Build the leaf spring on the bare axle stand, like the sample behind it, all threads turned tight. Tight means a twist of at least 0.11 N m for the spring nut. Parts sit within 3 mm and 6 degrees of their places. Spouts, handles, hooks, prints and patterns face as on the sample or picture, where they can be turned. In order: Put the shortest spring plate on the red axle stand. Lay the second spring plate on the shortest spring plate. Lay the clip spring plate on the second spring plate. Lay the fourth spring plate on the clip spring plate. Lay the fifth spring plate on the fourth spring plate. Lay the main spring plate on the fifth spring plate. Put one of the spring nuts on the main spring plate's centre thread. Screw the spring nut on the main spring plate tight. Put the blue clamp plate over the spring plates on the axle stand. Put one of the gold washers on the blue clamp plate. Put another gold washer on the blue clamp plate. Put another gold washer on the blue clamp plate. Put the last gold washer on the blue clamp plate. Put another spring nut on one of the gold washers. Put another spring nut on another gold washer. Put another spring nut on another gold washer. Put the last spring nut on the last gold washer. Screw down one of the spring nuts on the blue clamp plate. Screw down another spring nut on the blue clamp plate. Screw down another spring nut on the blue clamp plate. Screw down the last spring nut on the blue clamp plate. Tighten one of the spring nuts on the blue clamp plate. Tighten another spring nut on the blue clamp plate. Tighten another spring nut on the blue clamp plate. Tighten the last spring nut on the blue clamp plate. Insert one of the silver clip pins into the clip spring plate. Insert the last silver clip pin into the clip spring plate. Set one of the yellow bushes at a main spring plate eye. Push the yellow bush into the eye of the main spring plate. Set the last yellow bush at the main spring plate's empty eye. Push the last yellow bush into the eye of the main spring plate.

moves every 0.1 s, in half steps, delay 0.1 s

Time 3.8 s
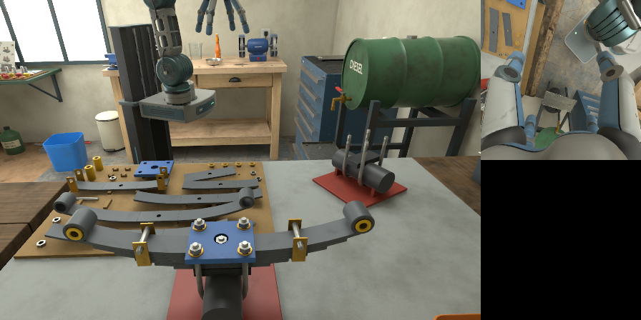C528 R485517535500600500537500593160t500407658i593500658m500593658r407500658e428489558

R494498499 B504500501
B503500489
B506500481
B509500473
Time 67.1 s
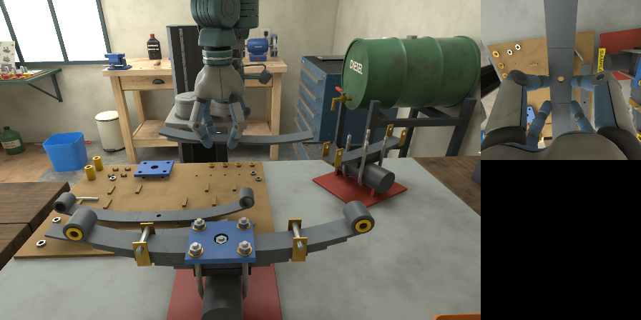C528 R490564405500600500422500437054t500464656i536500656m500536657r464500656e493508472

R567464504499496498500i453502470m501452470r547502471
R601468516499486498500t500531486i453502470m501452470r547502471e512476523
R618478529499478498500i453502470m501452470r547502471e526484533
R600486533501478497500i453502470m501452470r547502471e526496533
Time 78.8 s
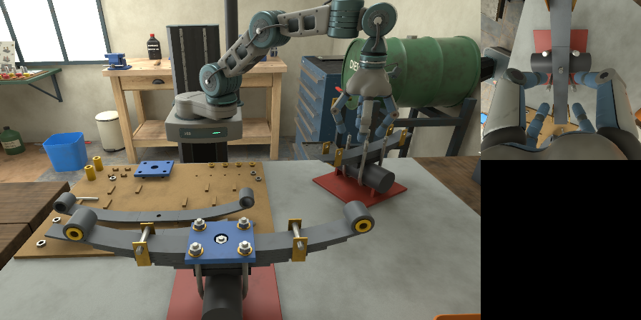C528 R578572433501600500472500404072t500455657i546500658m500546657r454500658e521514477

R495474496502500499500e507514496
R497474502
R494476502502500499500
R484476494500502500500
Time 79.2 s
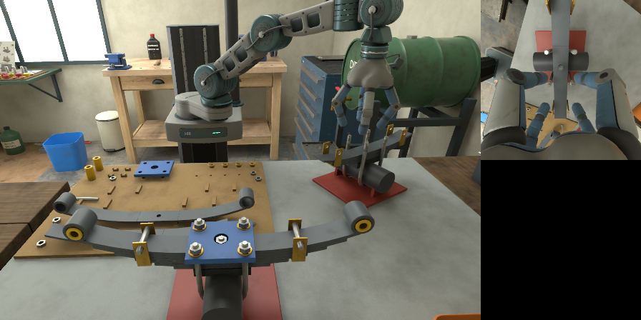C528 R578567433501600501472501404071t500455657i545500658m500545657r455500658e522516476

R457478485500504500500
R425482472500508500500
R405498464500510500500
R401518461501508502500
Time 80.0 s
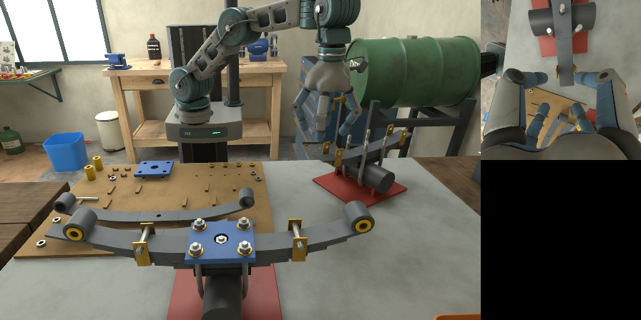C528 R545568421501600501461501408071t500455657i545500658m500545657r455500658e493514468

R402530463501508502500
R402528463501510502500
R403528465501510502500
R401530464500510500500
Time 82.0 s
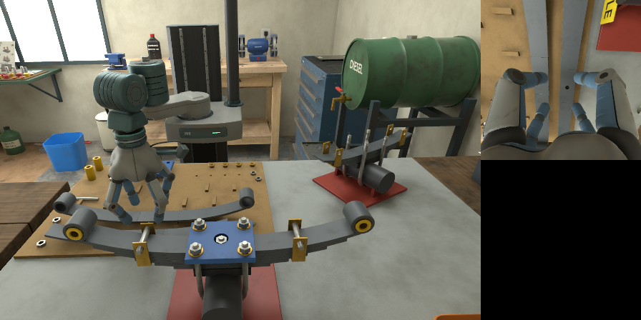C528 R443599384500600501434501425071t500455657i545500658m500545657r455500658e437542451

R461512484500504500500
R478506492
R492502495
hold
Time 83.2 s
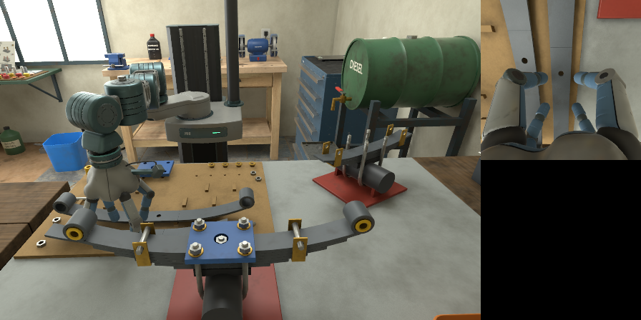C528 R433608380500600501431501428071t500455657i545500658m500545657r455500658e432551448

R500528500
R500514500
hold
R500500500
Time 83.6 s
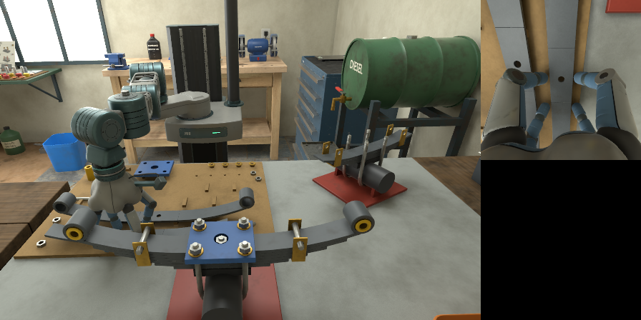C528 R433614380500600501431501428071t500455657i545500658m500545657r455500658e432557448

hold
Rt500505500i494500500m500495500r506500500
hold
Rt500505500i494500500m500495500r506500500
Rt500505500i498500500m500495500r506500500
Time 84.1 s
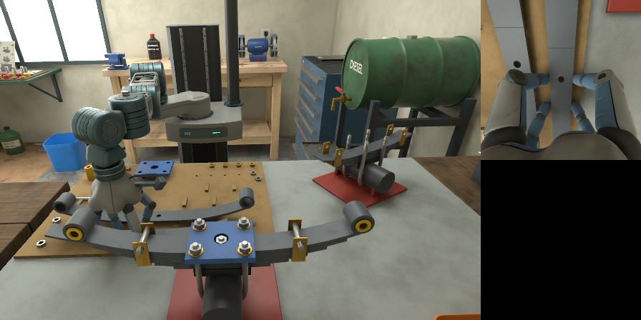C528 R433614380500600501431501428063t500459657i541500658m500542657r459500658e432557448

Rt500505500m500495500r506500500
Rt500507498i488500496m500489497r511500496
Rt500519492i467500486m500469487r531500486
Rt500531484i451500472m500453473r546500472
Rt500533483i449500468m500450469r549500469
Rt500531484i450500469m500451470
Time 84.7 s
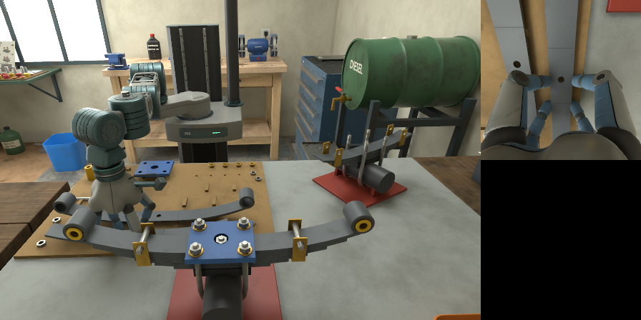C528 R433614380500600501431501428054t500464656i538500657m500538657r464500657e432557448

R500496500r547500470
R500488500i451500470m500452471
R500478500
R500466500
R500462500
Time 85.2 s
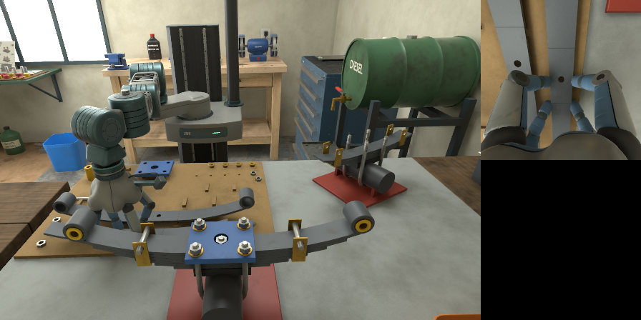C528 R433613380500600501431500428054t500465656i537500657m500537657r465500656e432555448

R500468500499500498500
hold
hold
hold
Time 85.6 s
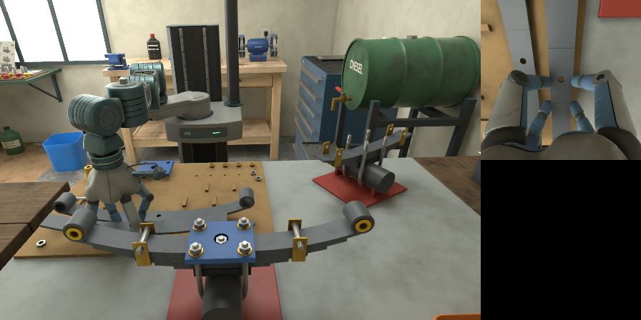C528 R433608380500600500431500427054t500465656i537500657m500537657r465500656e432551448

hold
R507492500
R521484496501498497500
R544474491501496497500
R568464487500492500500
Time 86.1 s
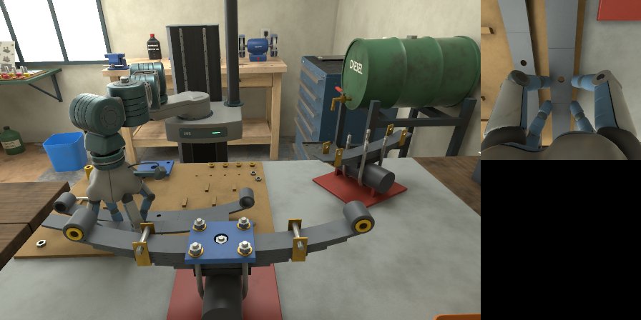C528 R435607380500600501431500427054t500465656i537500657m500537657r465500656e433550447

R592452488498490501500
R613442491500490500500e563444490
R632436498499488498500e573438496
R647430510499486498500
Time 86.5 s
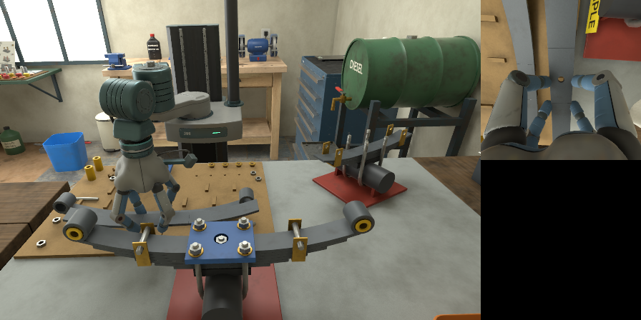C528 R454598377499600501436500423054t500465656i537500657m500537657r465500656e444541445

R661426525499484498500
R666422540497482499500i451501470m501452471r547501471e588422526
R668424558497482499500t500530485i451501470m501452470r547501471e584418539
R664424578499482498500e582420547
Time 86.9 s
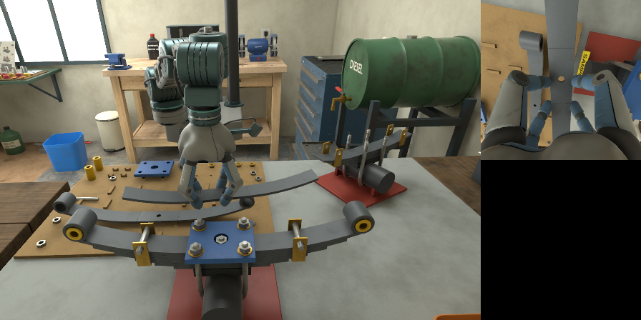C528 R487584381498600500446499416054t500465656i537500657m500537657r465500656e464525447

R658428593501482497500e582430554
R646432606501482497500i451501470m501452470r547501471e572436563
R630436614500484496500i451501470m501452470r547501471e560444568
R614442617500484496500i451501470m501452470r547501471e549452568
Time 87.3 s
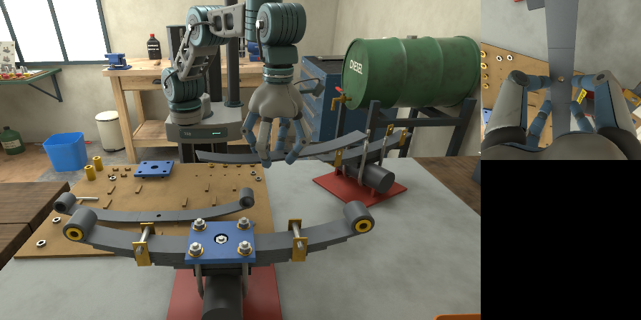C528 R521571400498600499457499410054t500465656i537500657m500537657r465500657e482509460

R594452616501486497500i451501470m501452470r547501471e537460564
R575460609501488497500i451501470m502452470r547501471e526464559
R557468596501490497500i451501470m502452470r547501471e520470554
R542474580501490497500i451501470m502452470r547501471e513478542
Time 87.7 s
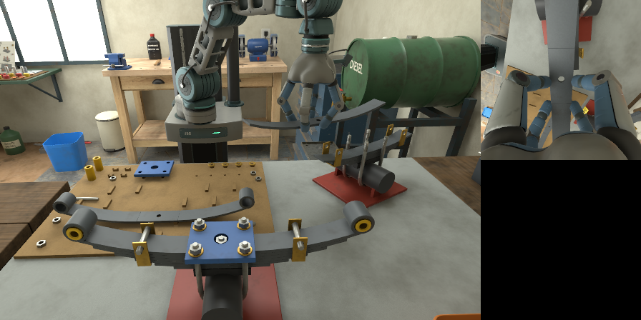C528 R542561425499600499466499406054t500465656i537500657m500537657r465500657e491499476

R529482560i451501470m502452470r547501471e508486531
R515488538503496498500i451501470m502452470r547501471e505492518
R506490517i451501470m502452470r547501471e503496505
Ri451501470m502452470r547501471e498498497
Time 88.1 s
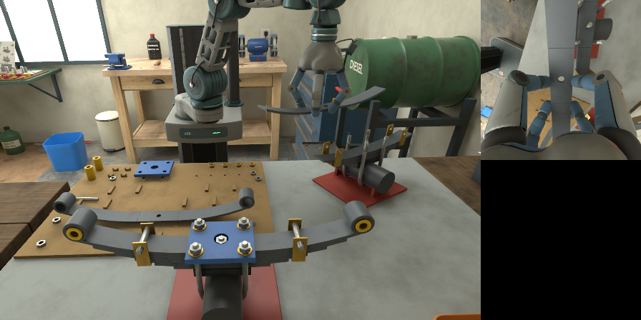C528 R549558438500600499471500404054t500465656i537500657m500537657r465500657e493496484

Ri451501470m502452470r547501471
R497498499i451501470m502452470r547501471
Ri451501470m502452470r547501471
R502498499i451501470m502452470r547501471
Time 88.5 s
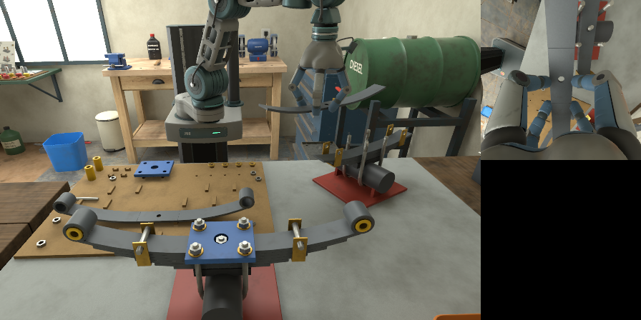C528 R549558439500600500472500404054t500465656i537500657m500537657r465500657e493496484

R506500498i451501470m502452470r547501471
R521510499i451501470m502452470r547501471
R536520496i451501470m502452470r547501471
R554530491i451501470m502452470r547501471
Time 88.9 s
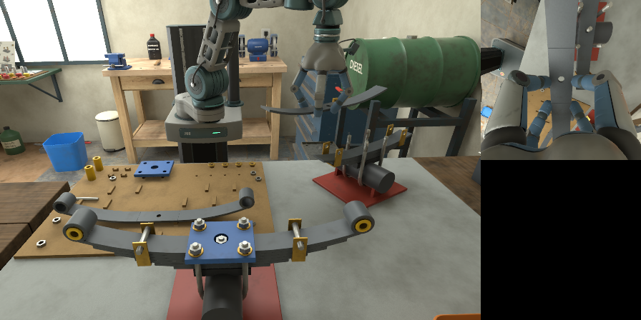C528 R551559438500600500472500404054t500465656i537500657m500537657r465500657e495496483

R567538490i451501470m502452470r547501471
R574542490501500497500i451502470m502452470r547502471
R576542489i451502470m502452470r547502471
R565536489i451502470m502452470r547502471
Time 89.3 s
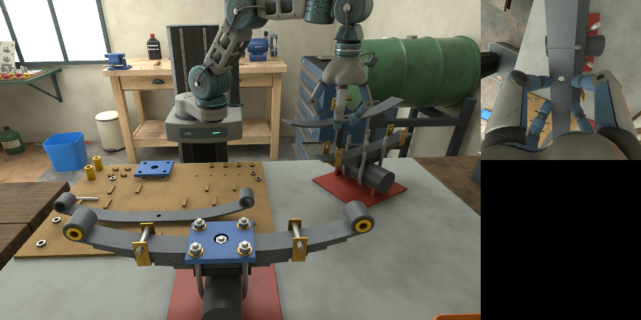C528 R565568436500600501471501404054t500465656i537500657m500537657r465500657e507504479

R552530493i451502470m502452470r547502471
R534518494i451502470m502452470r547502471
R519508497i451502470m502452470r547502471
R508500497i451502470m502452470r547502471
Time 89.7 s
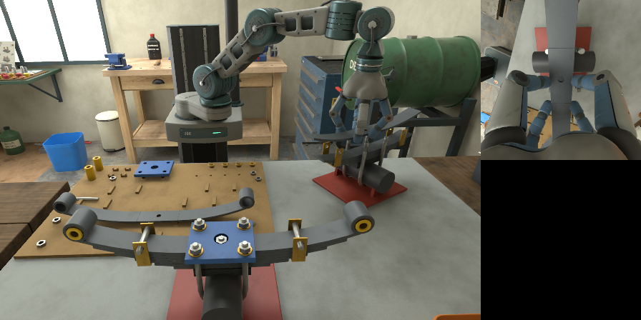C528 R577575434500600501471501404054t500465656i537500657m500537657r465500657e518514476

Ri451502470m502452470r547502471
R497496502501500497500i451502470m502452470r547502471
Ri451502470m502452470r547502471
R497496502i451502470m502452470r547502471
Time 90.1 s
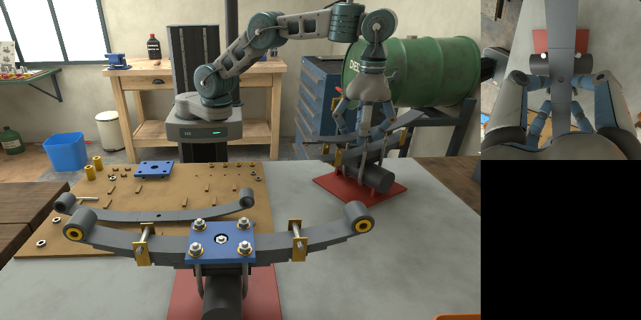C528 R579576434501600501471501404054t500465656i537500657m500537657r465500657e519515475

Ri451502470m502452470r547502471
Ri451502470m502452470r547502471
Ri451502469m502452469r547502471
Ri451502469m503452469r547502471
Ri451502469m503452469r547502471
Ri451502469m503452469r547502471
R493498504i451502469m503452469r546502471
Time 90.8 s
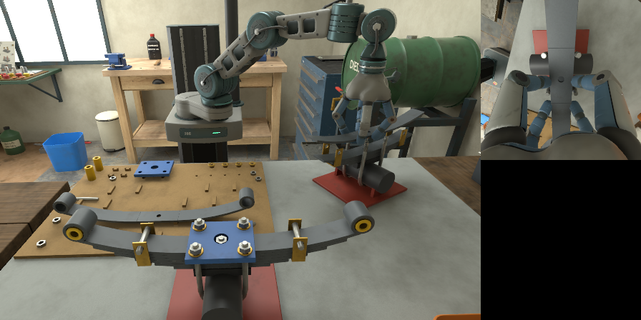C528 R579576434501600501471501404054t500465656i537500657m500537656r465500657e519515475

Ri451502469m503452469r546502471
Ri451502469m503452469r546502471
Ri451502469m503452469r546502471
Rt500530486i451502470m503452470r546502472
Ri451502470m503452470r546502472
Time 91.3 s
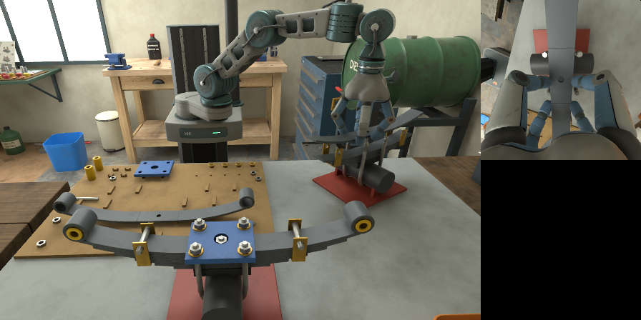C528 R578576434501600501471501404054t500465656i537500657m500537656r465500656e518514475

R498502501i451502469m503452469r546502471
R500510500i451502469m503452469r546502471
R500514500i451502469m503452469r546502471
R497512499i451502470m503452470r546502472
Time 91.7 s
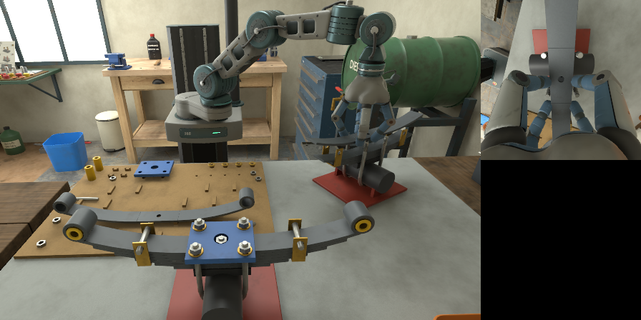C528 R578578434501600501471501404054t500465656i537500657m500537656r465500656e519514475

R497504499i451502470m503452470r546502472
R498498501i451502470m503452470r546502472
Ri451502469m503452469r546502471
Ri451502470m503452470r546502472
Ri451502470m503452470r546502472
Ri451502470m503452470r546502472
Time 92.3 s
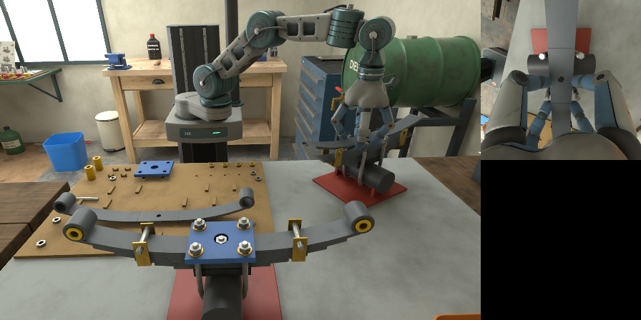C528 R578580434501600501471501404054t500465656i537500657m500537656r464500657e519514475

Ri451502470m503452470r546502472
R500494500t500529486i451502470m503452470r546502472
Ri451502470m503452469r546502472
R498494501i451502470m503452469r546502472
Ri451502470m503452469r546502472
Ri451502469m503452469r546502472
R498500501i451502469m503452469r546502472
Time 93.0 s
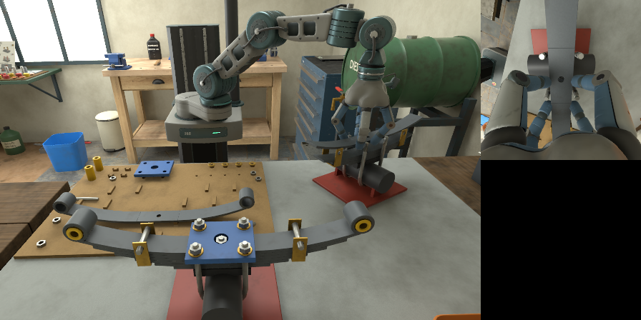C528 R579580434501600501471501404054t500465656i537500657m500537656r464500657e519515475

R498508501i451502470m503452469r546502472
R497516499i451502470m503452469r546502472
R497522499i451502469m503452469r546502472
R498524501i451502469m503452469r546502472
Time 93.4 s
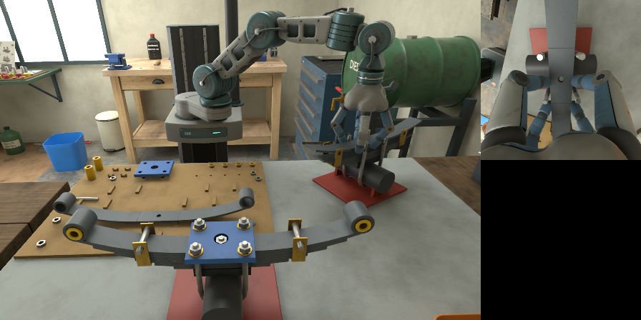C528 R579583434501600501471501404054t500464656i537500657m500537656r464500657e519515475

R498520501i451502469m503452469r546502472
R498512501i451502469m503452469r546502472
Ri451502469m503452469r546502472
Ri451502469m503452469r546502472
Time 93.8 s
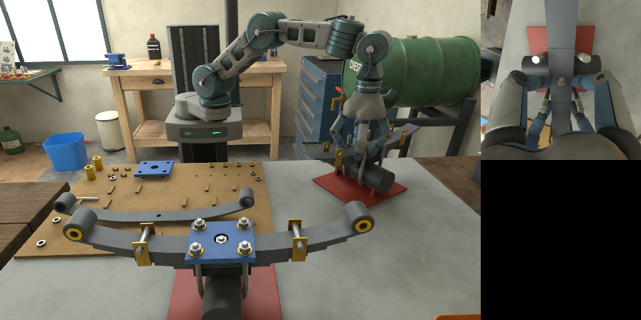C528 R578587434501600501471501404053t500465656i537500657m500537656r465500657e519515475

Ri451502469m503452469r546502472
Ri451502469m503452469r546502472
R498502501500500500500t500517494i470501487m502470487r528501488
Rt500502499i497500499m500497499r503500499
Rt500498500i502500500m500502500r498500500
Rt500496500i503500500m500504500r496500500
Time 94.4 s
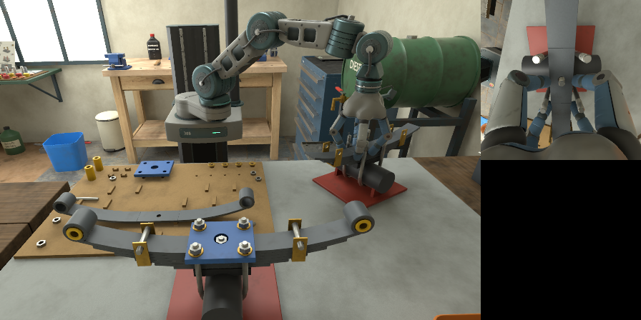C528 R578587434501600500471500404058t500463656i540500657m500539657r463500657e519515475

Rt500494500i506500500m500506500r493500500
Rt500492501i506500500m500507500r491500500
R500500500t500493501i506500500m500507500
Rt500497501i503500500m500502501r497500501
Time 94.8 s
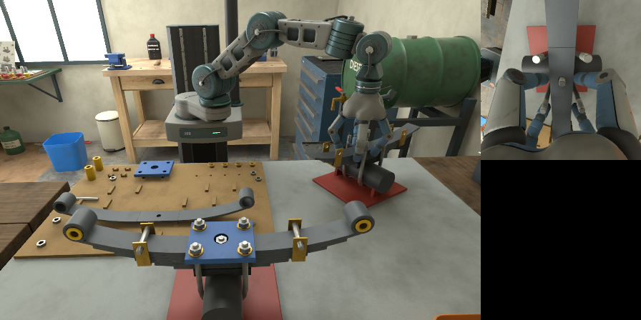C528 R578588434501600500471501404070t500456657i545500657m500545657r456500657e519515475

Ri501500500
Ri499500500
R500492500m500499500
R500478500
R500460500
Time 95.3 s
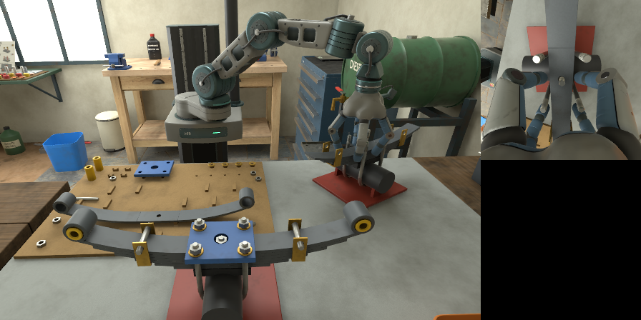C528 R578586434501600501471501404073t500454657i546500657m500546658r454500658e519515475

R500446500
R499446498
R500456500
R500472500
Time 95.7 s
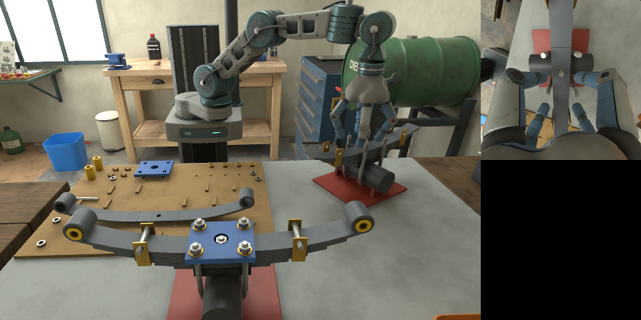C528 R578576434501600500471501404073t500454657i546500657m500546657r454500658e519514475

R498486501
hold
hold
hold
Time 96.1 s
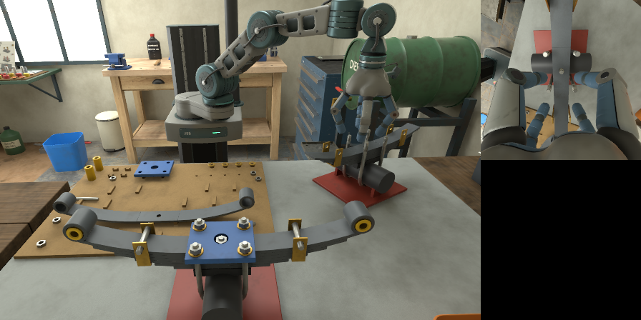C528 R578573434501600500471501404073t500454657i546500657m500546657r454500658e519514476

hold
hold
R502502499
hold
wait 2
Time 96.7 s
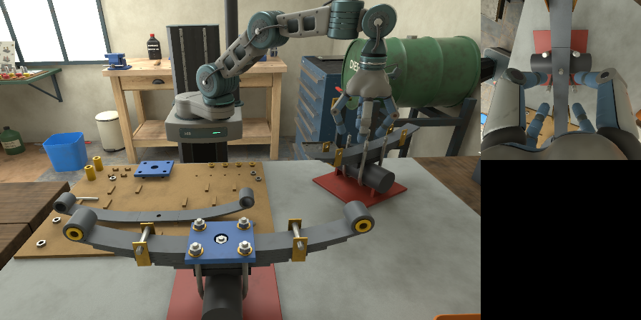C528 R579574434501600500471501404073t500454657i546500657m500546657r454500658e520515475

R500486500496500493500r501500500
R498470501490500488500t500501500i499500500m500499500e466462517
R487446501489500486500e455452522
R473432498489502486500e449450524
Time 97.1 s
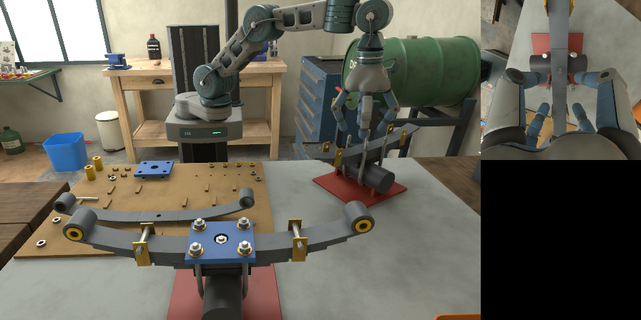C528 R579569434507600496472498404072t500455657i546500657m500546657r455500658e516511477

R447448496493506493500e437450524
R415472493497508499500
R397500488500508500500
R395520489500510500500
